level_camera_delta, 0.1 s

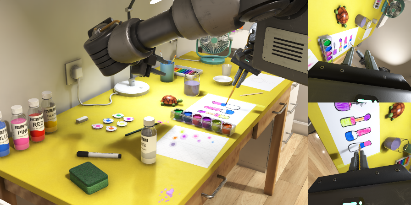R 313 489 1321, -30 94 18, -81 -35 48, 6. L 35 413 1270, 70 47 54, 21 -86 47, 33. Camera 591, 0 40 92, 100 -1 0

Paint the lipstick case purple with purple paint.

R507502512500501500495 L499500500
